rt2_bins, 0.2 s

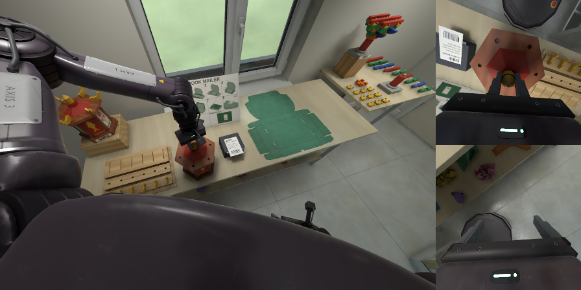R 230 -260 88, 34 0 -94, 0 -100 0, 110. L 426 193 210, 0 0 -100, -70 72 0, 27. Base. Camera 119 15 772, 51 11 -85, 22 -98 0

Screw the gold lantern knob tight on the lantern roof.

0 128 128 128 128 128 128 0 128 128 129 128 128 127 255 128 128 128
